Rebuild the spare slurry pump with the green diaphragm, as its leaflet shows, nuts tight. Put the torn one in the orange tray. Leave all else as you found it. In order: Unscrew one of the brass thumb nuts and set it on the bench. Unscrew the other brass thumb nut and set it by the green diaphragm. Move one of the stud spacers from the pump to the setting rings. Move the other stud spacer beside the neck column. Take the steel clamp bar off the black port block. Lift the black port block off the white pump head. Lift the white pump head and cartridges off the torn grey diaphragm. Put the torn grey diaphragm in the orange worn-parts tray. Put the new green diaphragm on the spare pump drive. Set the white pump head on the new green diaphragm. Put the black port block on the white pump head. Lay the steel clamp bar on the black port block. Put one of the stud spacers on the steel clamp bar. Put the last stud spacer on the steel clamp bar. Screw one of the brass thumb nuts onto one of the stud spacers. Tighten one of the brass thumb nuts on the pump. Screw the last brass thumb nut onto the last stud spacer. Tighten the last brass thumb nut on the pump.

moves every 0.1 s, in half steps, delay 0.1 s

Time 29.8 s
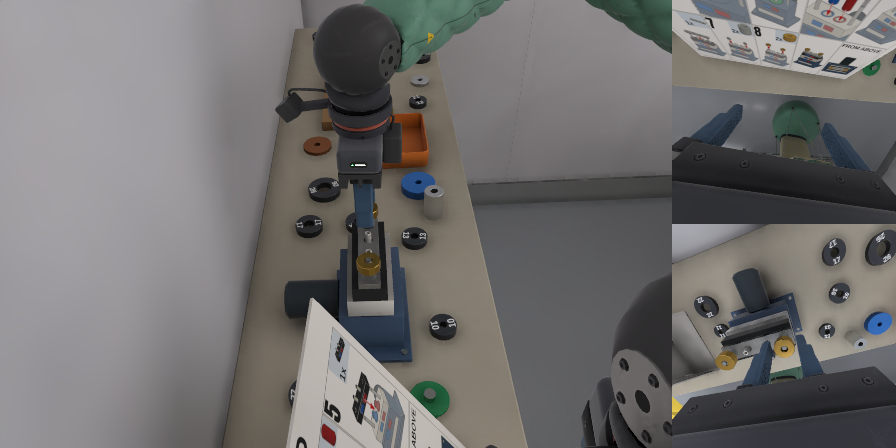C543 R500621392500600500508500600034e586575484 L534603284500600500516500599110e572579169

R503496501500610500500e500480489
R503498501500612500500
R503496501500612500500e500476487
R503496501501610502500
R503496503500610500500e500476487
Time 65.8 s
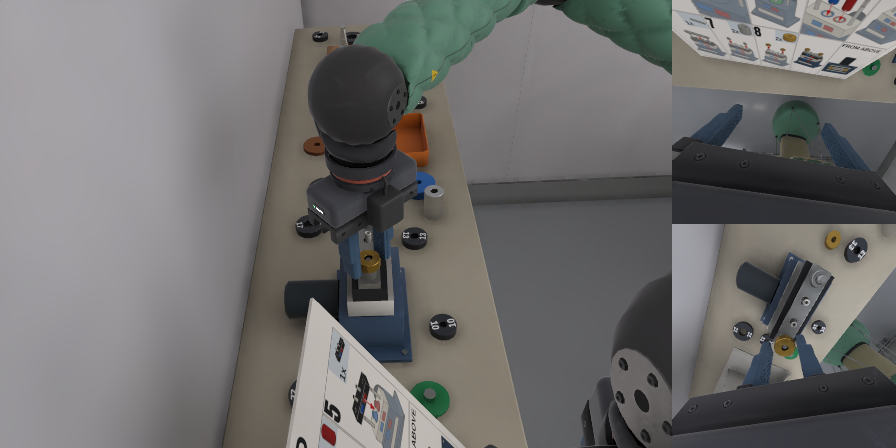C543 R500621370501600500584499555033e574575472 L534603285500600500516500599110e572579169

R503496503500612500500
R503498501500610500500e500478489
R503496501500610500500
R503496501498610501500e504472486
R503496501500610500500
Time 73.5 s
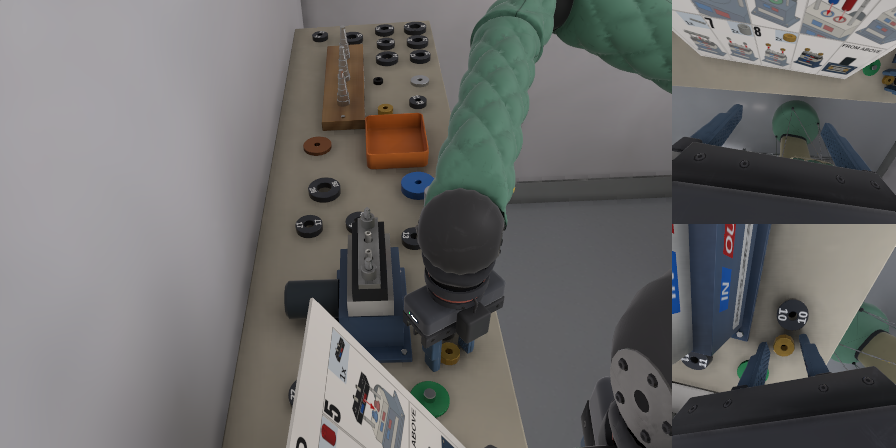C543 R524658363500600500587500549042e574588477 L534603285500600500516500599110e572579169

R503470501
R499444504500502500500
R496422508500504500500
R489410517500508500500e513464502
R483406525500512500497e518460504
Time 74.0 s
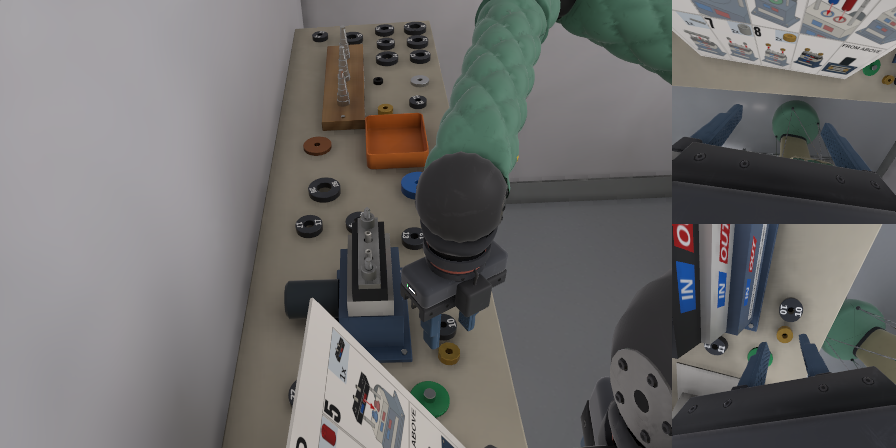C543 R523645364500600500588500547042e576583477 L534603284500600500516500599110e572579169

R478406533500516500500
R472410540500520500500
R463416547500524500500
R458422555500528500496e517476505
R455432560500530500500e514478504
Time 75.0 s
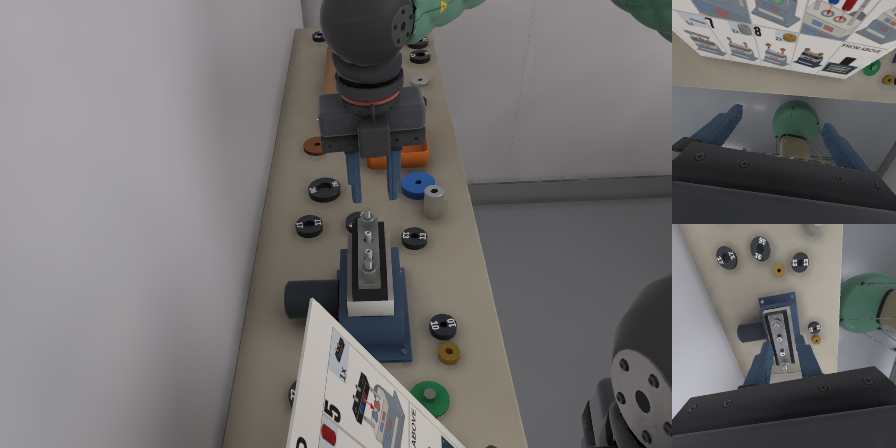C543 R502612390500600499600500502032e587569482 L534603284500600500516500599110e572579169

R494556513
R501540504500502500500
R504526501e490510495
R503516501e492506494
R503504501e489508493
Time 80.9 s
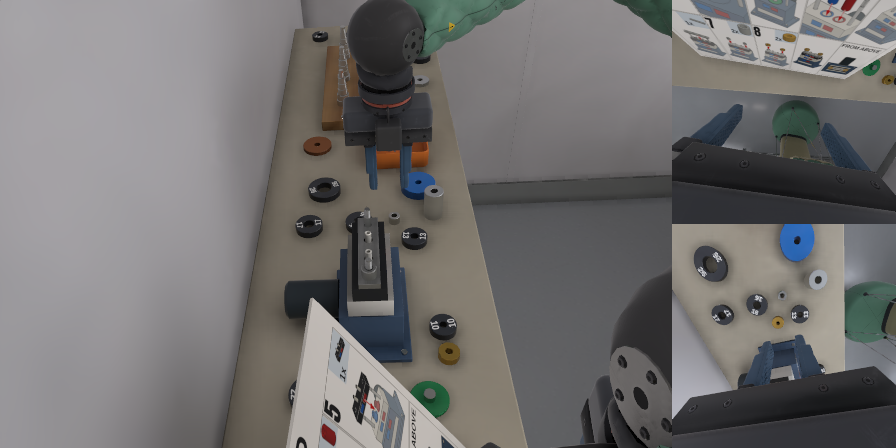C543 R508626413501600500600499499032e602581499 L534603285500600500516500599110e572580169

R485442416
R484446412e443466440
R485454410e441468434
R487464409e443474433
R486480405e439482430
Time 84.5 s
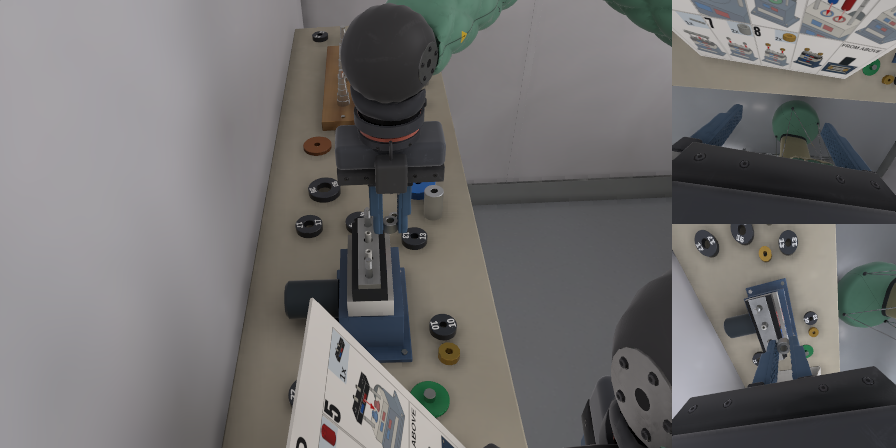C543 R507617380500600500600500499017e586570482 L534603285500600500516500599110e572579169

R548558564e542540553
R545558562e543542551
R549560566e548544551
R549560567e551546550
R547558566e552542545
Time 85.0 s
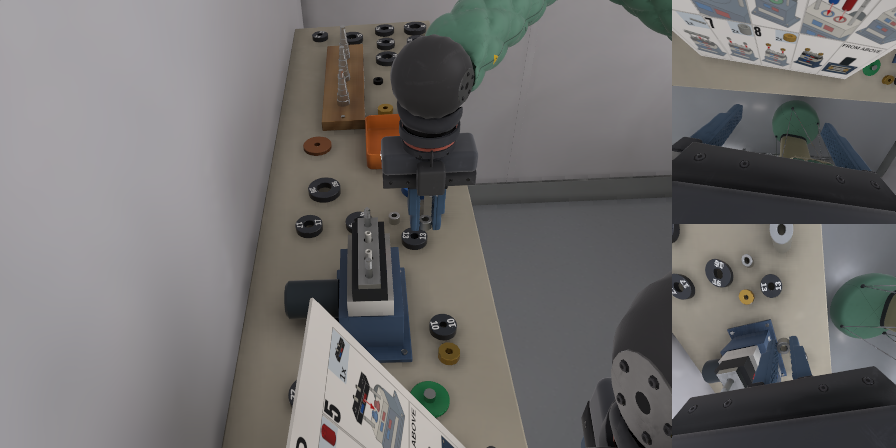C543 R521635399500600500600500499017e600580498 L534603284500600500516500599110e572579169

R546560564e553542543
R543556557
R539554550
R524544532
R511532513
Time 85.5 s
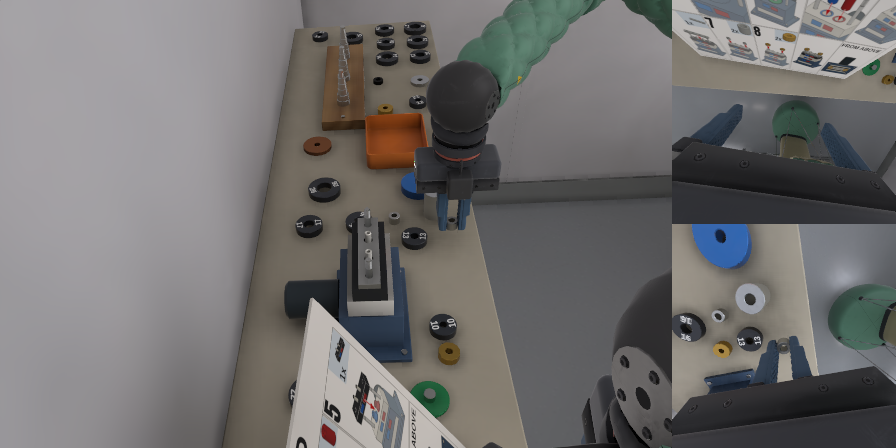C543 R532650414500600500600500499017e616591510 L534603285500600500516500599110e572580169

R503522503
R503514501
hold
hold
R502498499
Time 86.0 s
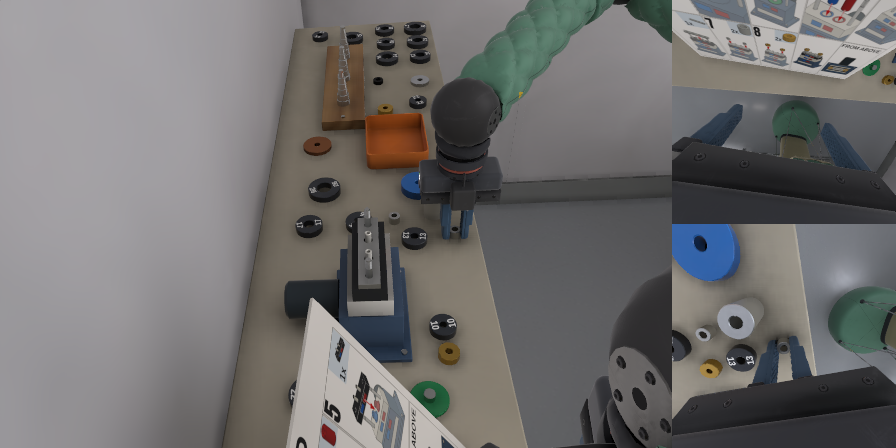C543 R534657417500600500600500499017e618594511 L534603285500600500516500599110e572580169

hold
hold
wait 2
R501496497
hold
hold
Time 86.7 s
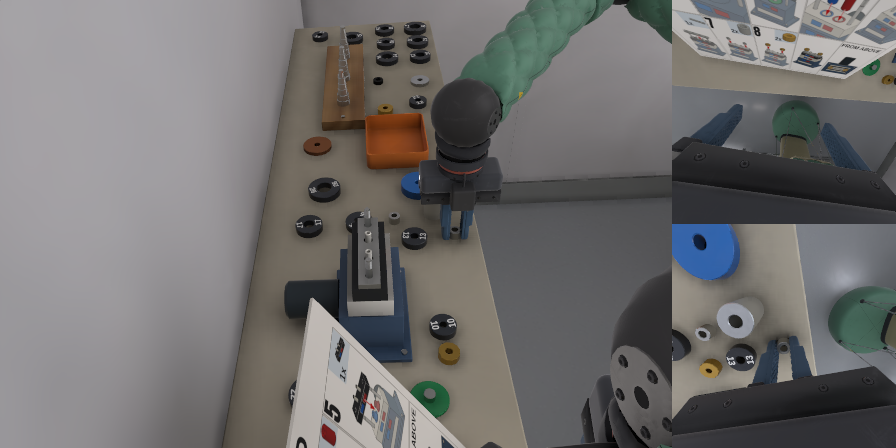C543 R534657417500600500600500499017e618594511 L534603285500600500516500599110e572580169

hold
R502498499500500500515
hold
hold
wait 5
R502486499
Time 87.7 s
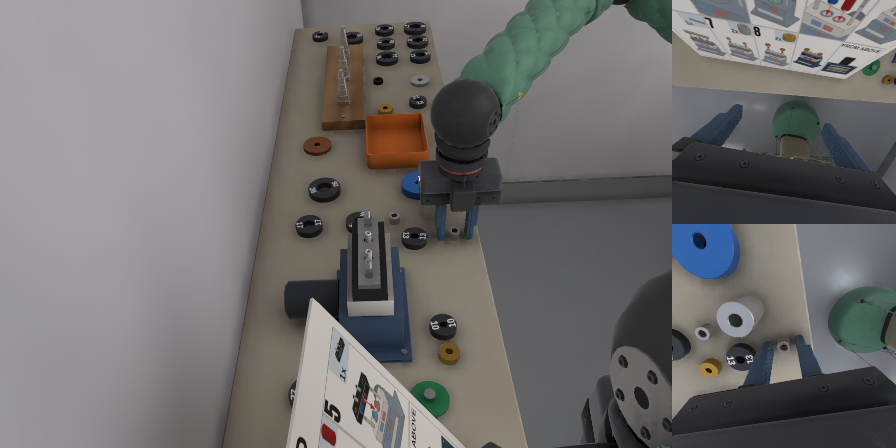C543 R534658417500600500600500499032e617594511 L534603285500600500516500599110e572580169

R502472499e494486494
R498448494
R495426487
R488416472
R482412460500498500503e457460468
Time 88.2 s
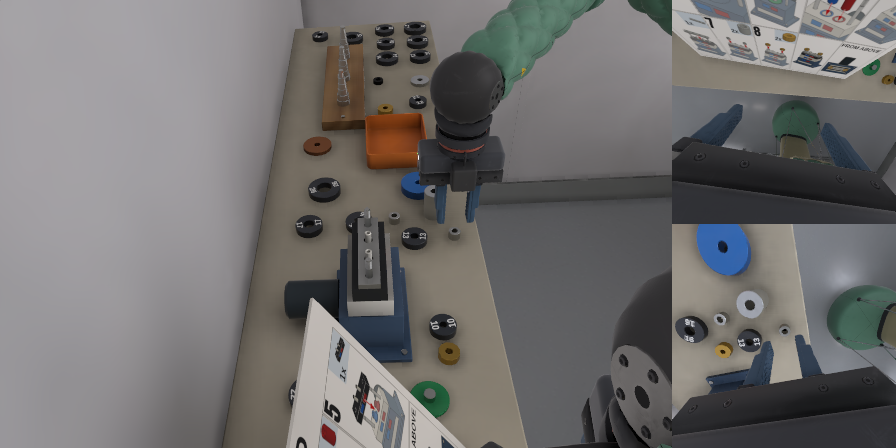C543 R533645415500600500600500499032e617590510 L534603285500600500516500599110e572580169

R477416447e447452459
R472426440500500500505e441454453
R468436433e435462447
R460442429e431464442
R451454433e427470437
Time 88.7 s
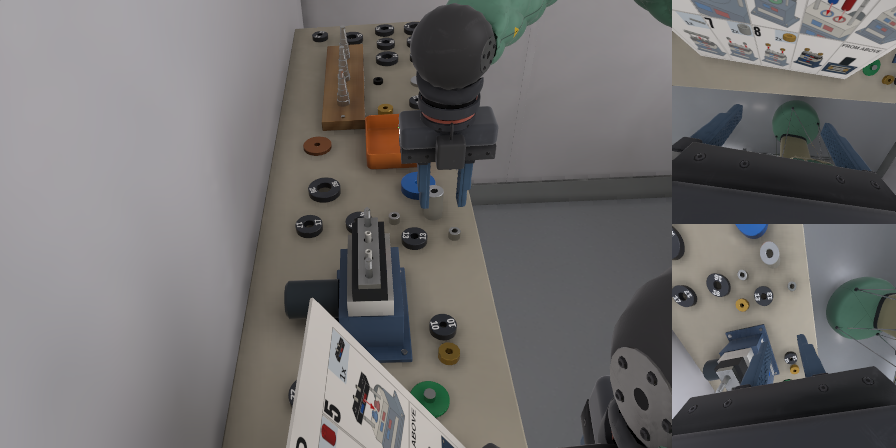C543 R524625399500600500600500499037e604577499 L534603285500600500516500599110e572580169

R439462435500500500504e426476435
R427474443e425486433
R424488453e431494435
R434510464e441506447
R450528477
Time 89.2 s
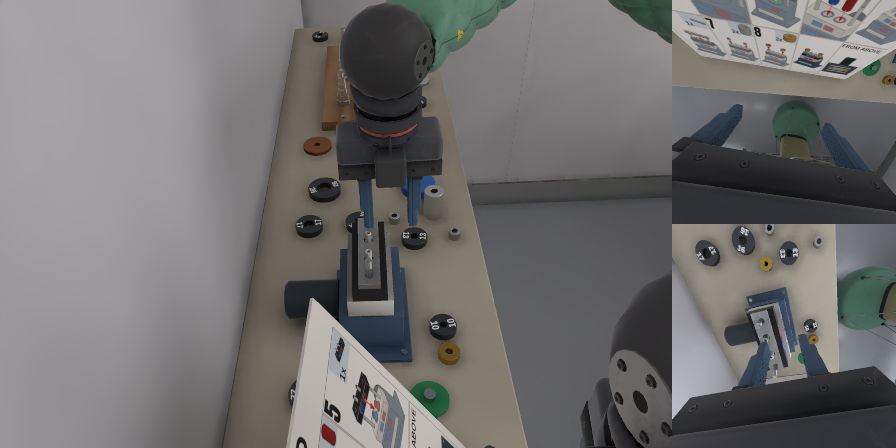C543 R505619383501600500600499499041e586570482 L534603284500600500516500599110e572579169

R473534490
R494532500
R503524501
R503516501
hold
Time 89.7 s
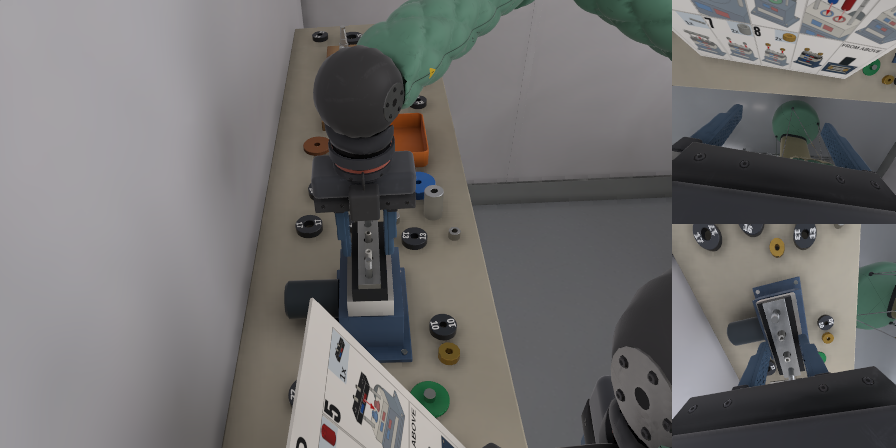C543 R500627381500600500600500499041e581574478 L534603285500600500516500599110e572579169

hold
R503498501500500500460
hold
hold
hold
hold
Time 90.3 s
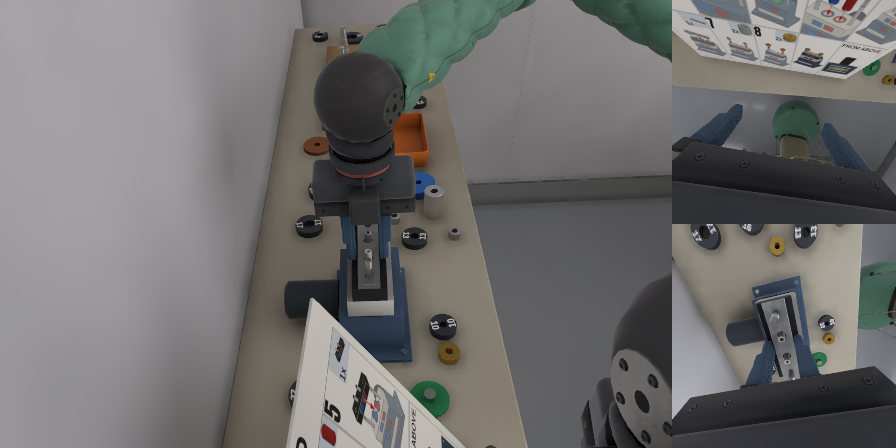C543 R500628381500600500600500499026e580574478 L534603284500600500516500599110e572579169

hold
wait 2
R503484501
R503468501
R503448501
R504436501e500476487
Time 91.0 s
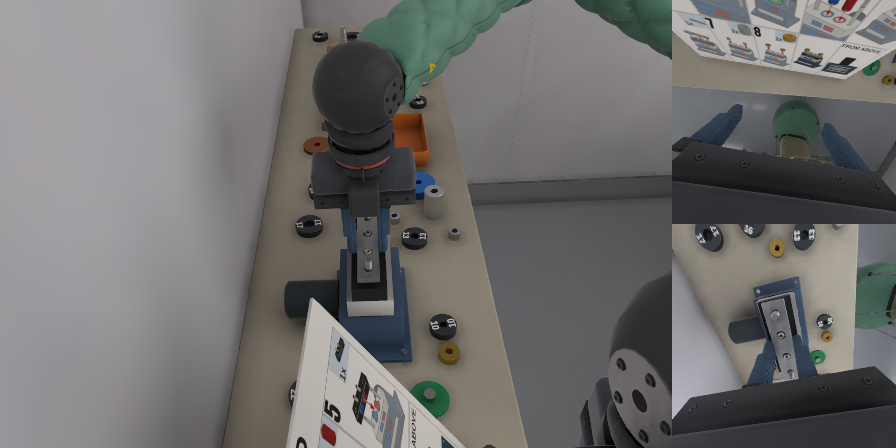C543 R500624381501600500600499499025e581573478 L534603285500600500516500599110e572579169

R518440490e502472487
R536458475
R554492460
R565526450
R571548448
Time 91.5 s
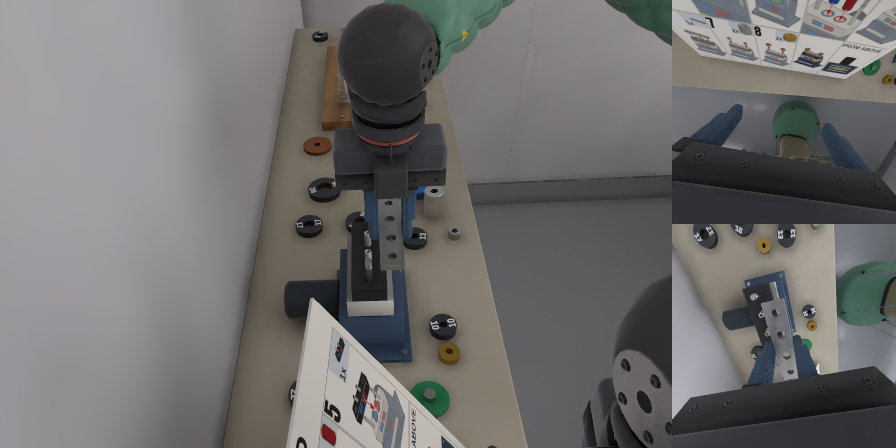C543 R508616374500600501600500499025e582567476 L534603284500600500516500599110e572579169

R571558448e484514491
R565564450e479520488
R562570453e476524487
R556576459498498501500e474530486
R551582463e471534485
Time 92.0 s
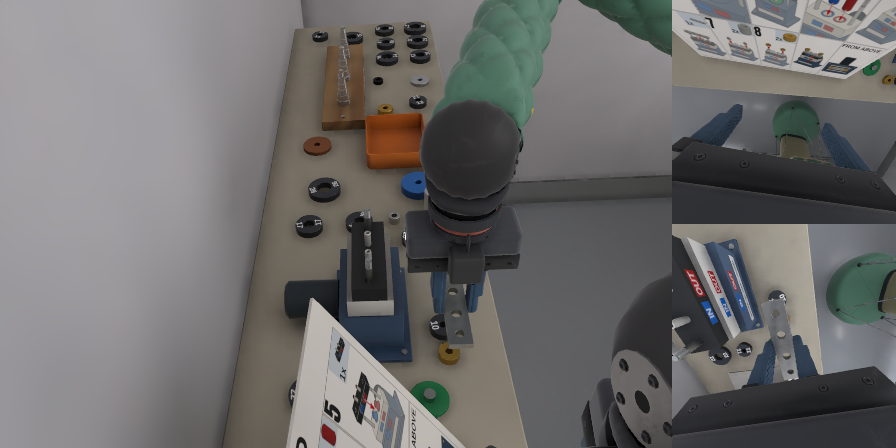C543 R525634360500600501600500499025e579570474 L534603284500600500516500599110e572579169

R539584472e469542485
R528580482e474538486
R516562492
R509542497
R504528499500500500500
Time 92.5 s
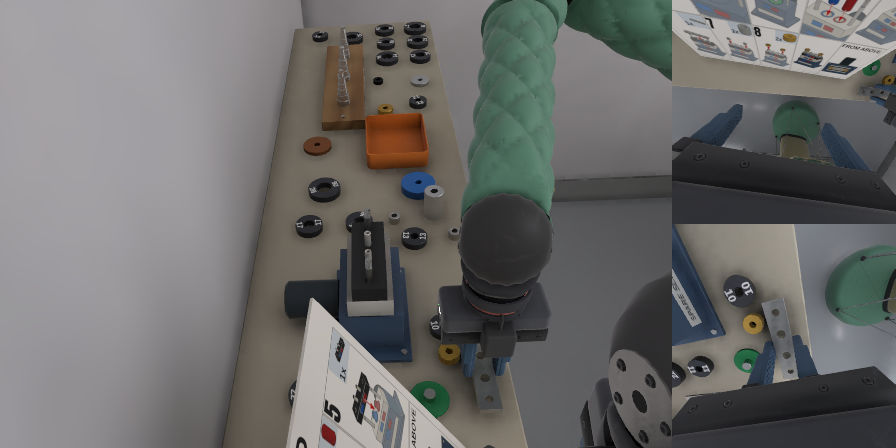C543 R533654354500600500600500500025e573578472 L534603285500600500516500599110e572579169

R503516501
R503506501
R503502501
hold
hold
R503502501500500500516
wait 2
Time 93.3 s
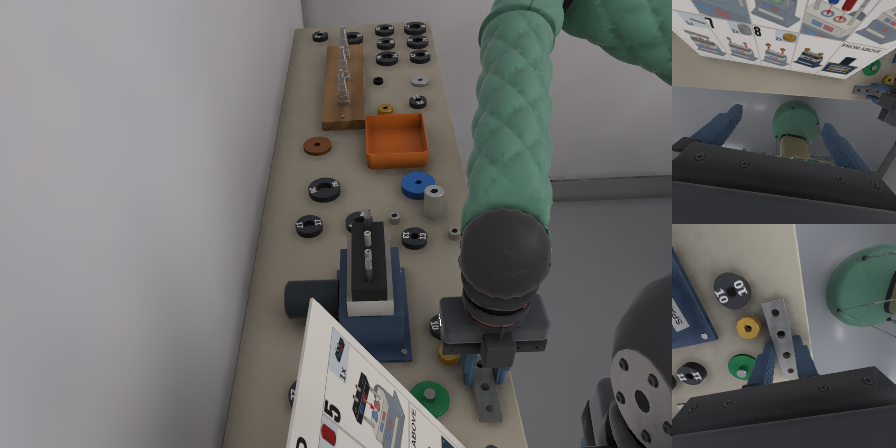C543 R533658354500600500600500500025e572580472 L534603285500600500516500599110e572579169

hold
hold
hold
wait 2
R501498502
hold
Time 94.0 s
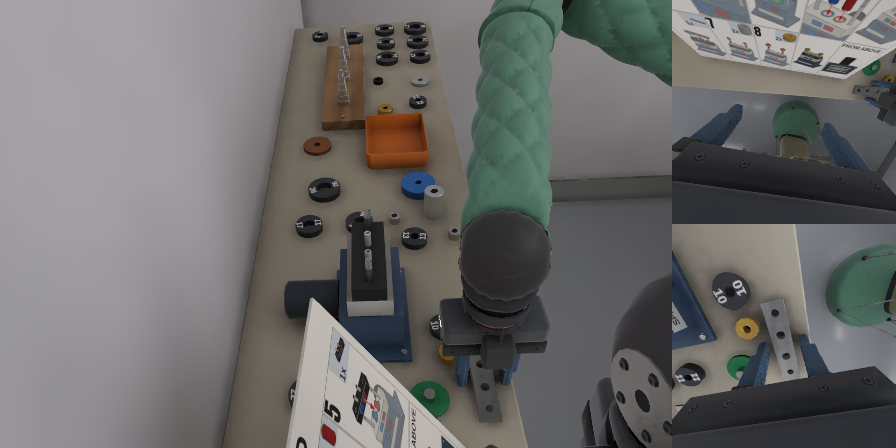C543 R533658354500600500600500500041e572581471 L534603284500600500516500599110e572579169

R501498504
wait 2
R503498501
hold
R503496501
R501484502
R499468504500500500503
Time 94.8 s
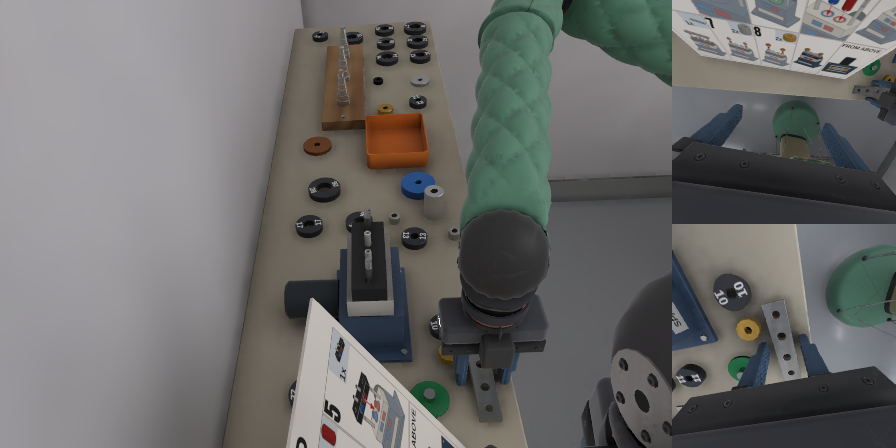C543 R533658354500600500600500500041e572581472 L534603285500600500516500599110e572579169

R496442512
R491420522498500501505e521472512
R480410534e528470518
R472406548500500500503e528476518
R466412554e525482517
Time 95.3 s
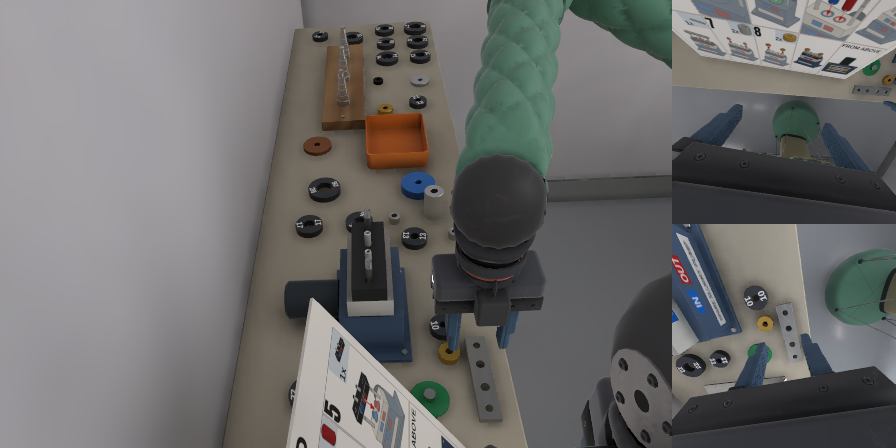C543 R530642359500600500600500500046e578574475 L534603284500600500516500599110e572579169

R459416557500502500504e525482517
R448424558
R439434555500500500503
R422458551
R413484543e479510484
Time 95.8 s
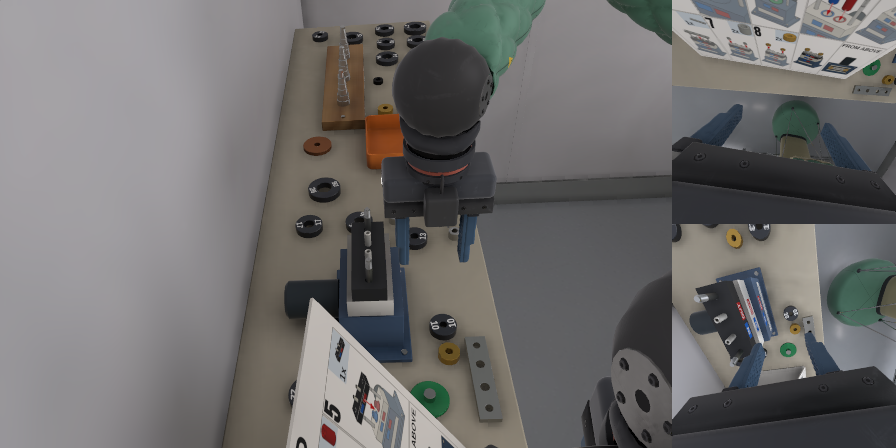C543 R517621374500600500600500500056e585569480 L534603284500600500516500599110e572579169

R430524531
R450552522501502502500
R476556511
R493546505
R501530502
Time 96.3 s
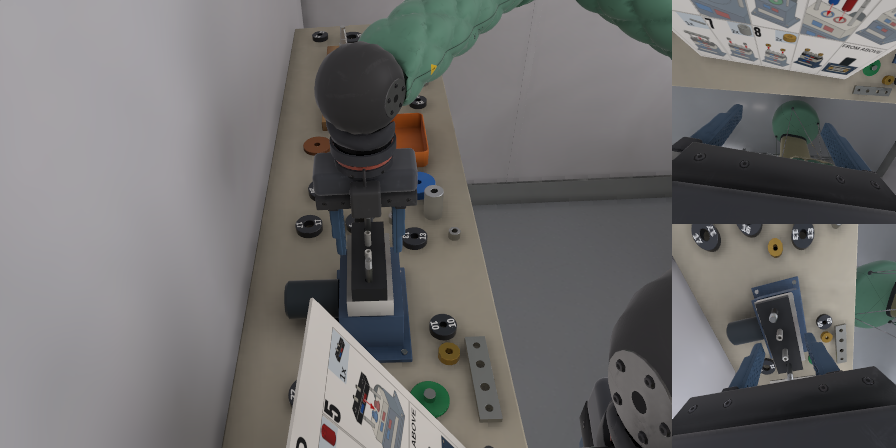C543 R500627381501600500600499499056e581574479 L534603285500600500516500599110e572580169

R504518501
R504508501
hold
hold
R501496502500500500460
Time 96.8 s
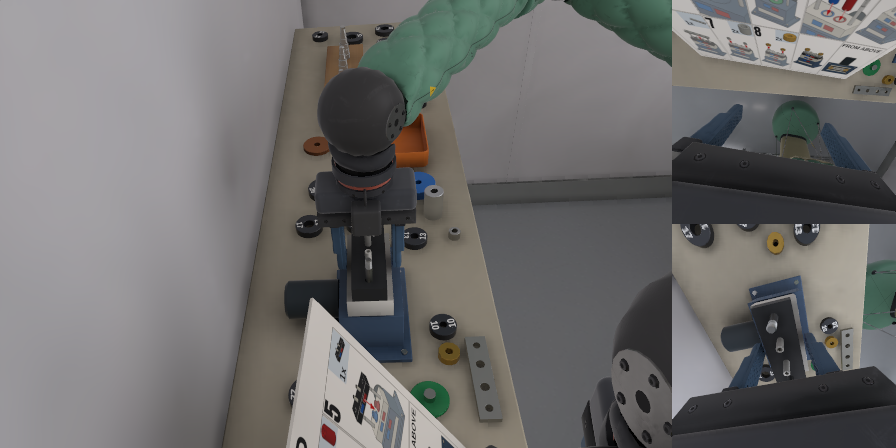C543 R500633381500600500600500499056e580577479 L534603284500600500516500599110e572580169

R501496502500500500460
R503498501500500500460
R503498501500500500460
R503498501500500500490
R503498501500500500490
R503498501500500500490
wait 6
R504498501
hold
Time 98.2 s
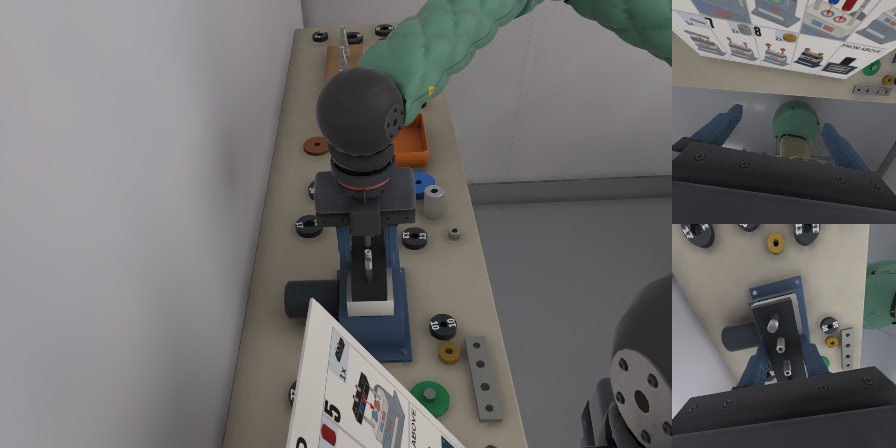C543 R500633381500600500600500499042e580577479 L534603284500600500516500599110e572580169

hold
hold
R503484501
R503468501e497486491
R503446501
R504432501
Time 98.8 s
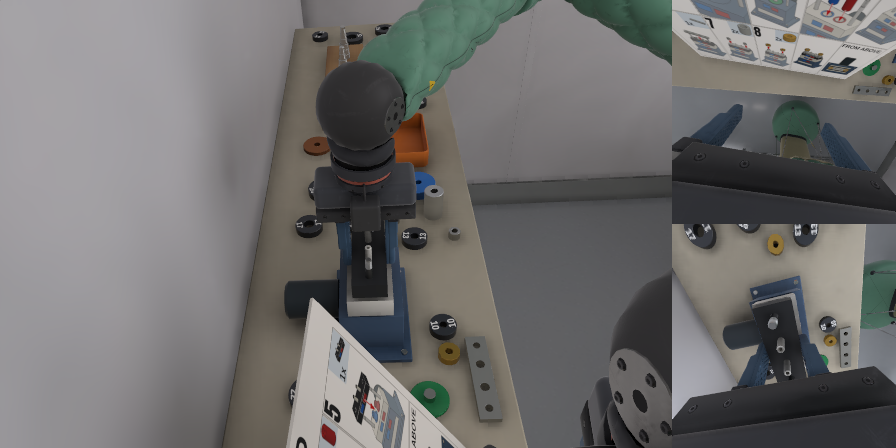C543 R500631381500600500600500499042e581575479 L534603285500600500516500599110e572580169

R503422501500498500500
R500418506500492500500
R491418518501472502500e500480489
R483430531500452500500e500488494
R479452541500438500500
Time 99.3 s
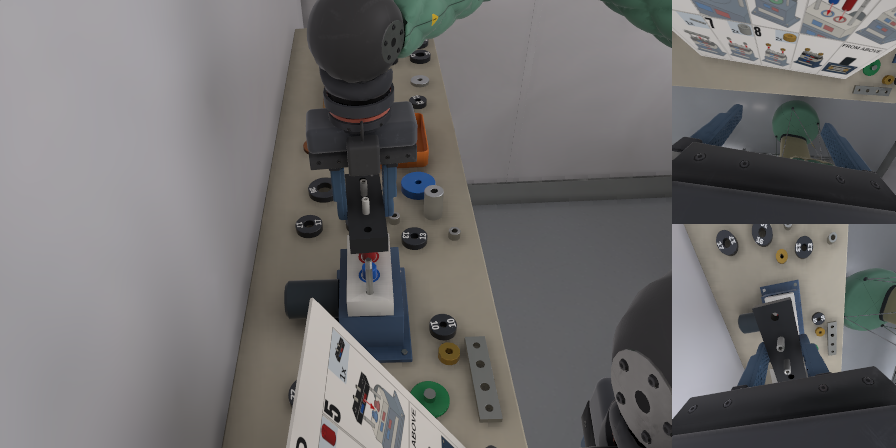C543 R499610382500600500600500508042e583568477 L534603284500600500516500599110e572579169

R476476547500430500500
R474494547500428500500
R474502545500428500500
R476514547500428500500e492532507
R478528546501430502500e493534509
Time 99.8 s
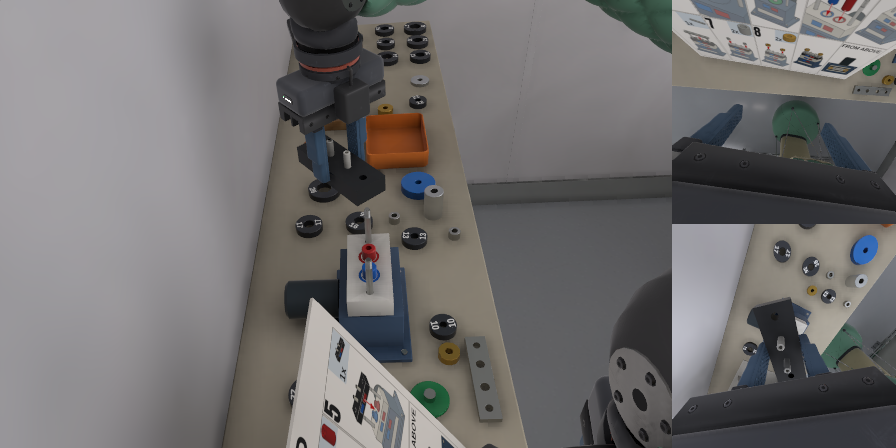C543 R492604394501600500574500567042e583572480 L534603285500600500516500599110e572579169

R476548547501430502500e491546512
R477570542500432500500e489554510
R481590536500442500500e492558513
R487596530500456500500e491558512
R492602520500468500500e491560510
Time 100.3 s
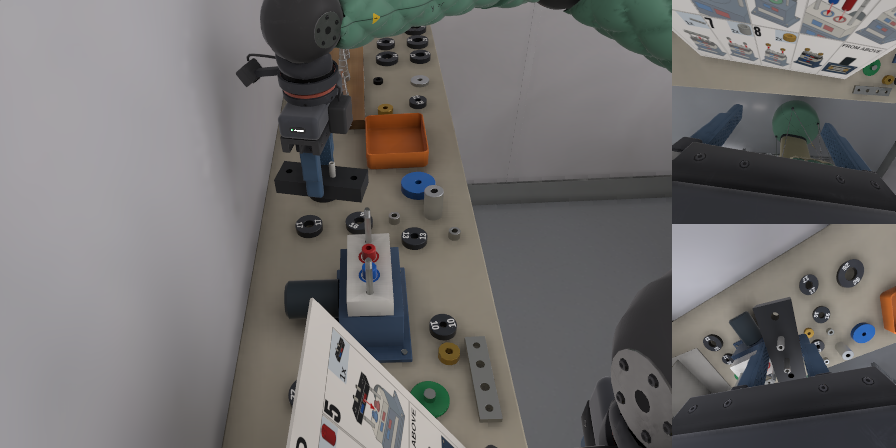C543 R485621405500600500521500598042e583584485 L534603285500600500516500599110e572579169

R496600512501480502500e492554507
R497600510501488502500e494552506
R500590506500492500500e490550501
R501572504e489542498
R501546502e490526495
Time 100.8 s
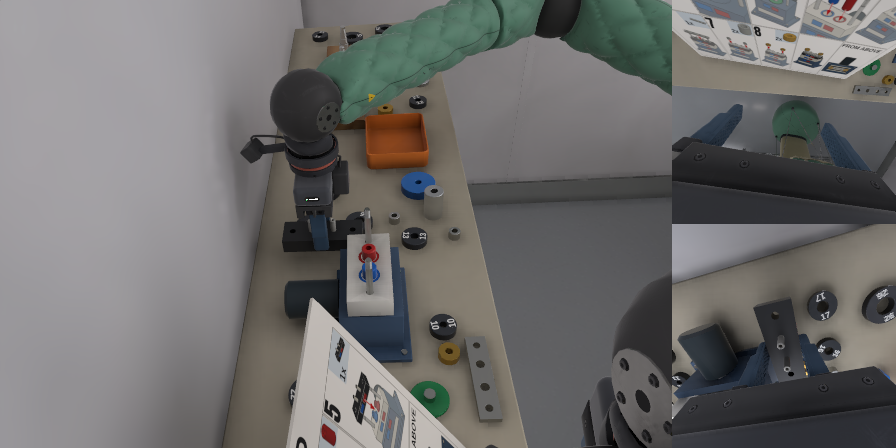C543 R484649409500600501501499600042e582597488 L534603285500600500516500599110e572579169

R503528501
R503516501
R503512501
hold
hold
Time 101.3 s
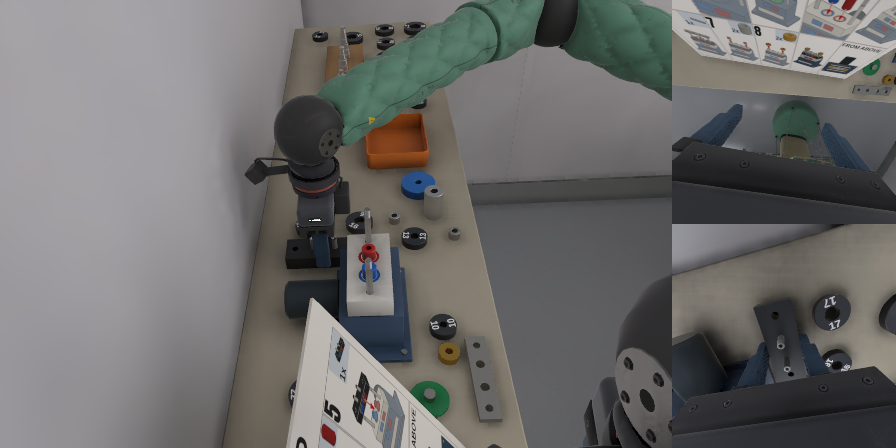C543 R483655409500600500501500600042e582600488 L534603284500600500516500599110e572579169

R503512501500500500511
hold
hold
hold
hold
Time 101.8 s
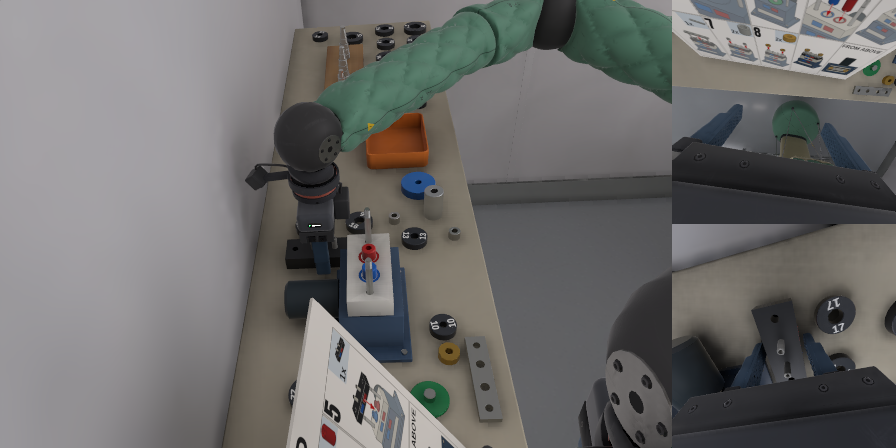C543 R483658409501600500501500600053e582601488 L534603285500600500516500599110e572580169

hold
hold
hold
R503486501
R504468499
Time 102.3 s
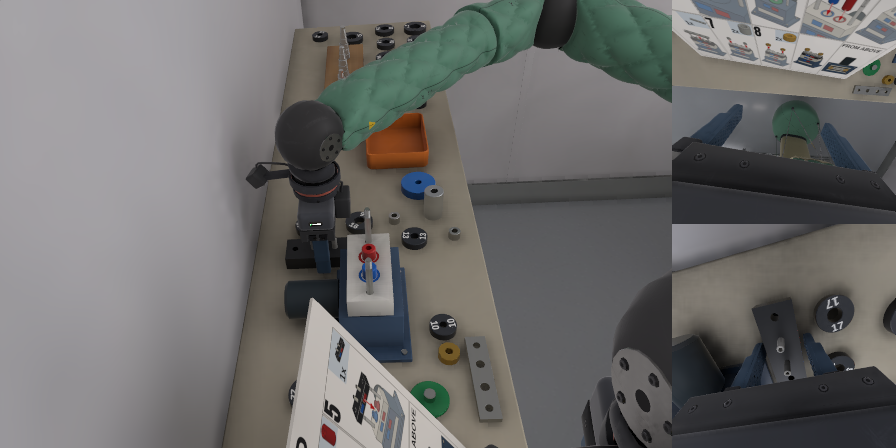C543 R483657409500600500501500600053e582601488 L534603285500600500516500599110e572579169

R505442496500506500500
R506418494500512500503
R510404486500524500500e492460484
R515402478500538500504e491454480
R523406469500552500500e490454478
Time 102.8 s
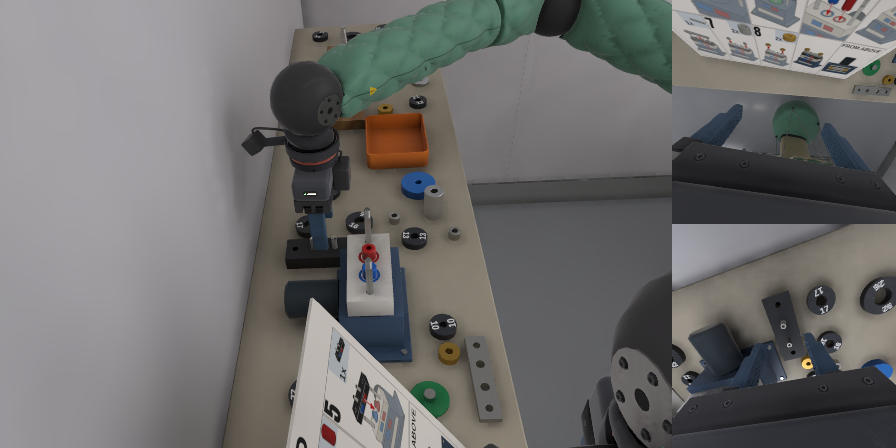C543 R485641407500600500511500599056e582593487 L534603285500600500516500599110e572579169

R527416461500564500504e490458478
R527432457500570500500e489460476
R527448457500570500503
R528458458500570500500
R528468460498570501503
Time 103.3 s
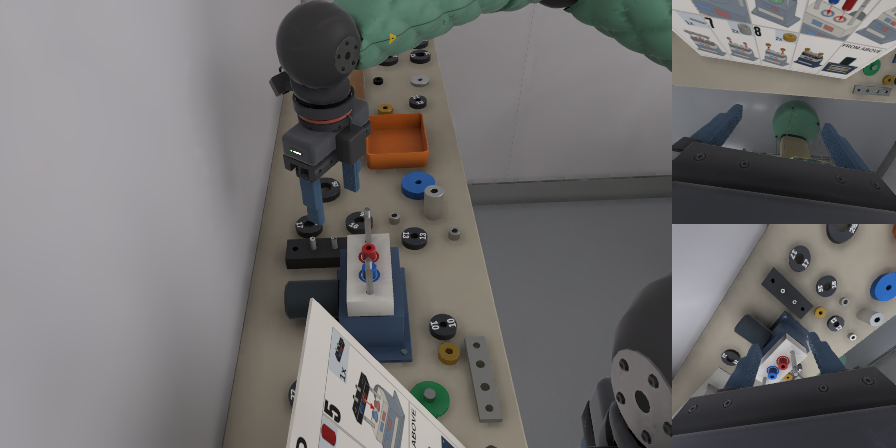C543 R491621396500600501565499576065e582580483 L534603284500600500516500599110e572580169

R528482458498570501500
R528496458500570500503e488480479
R528522458500566500500e487488481
R525548464500560500500e485508488
R517572477500542500500e483526493
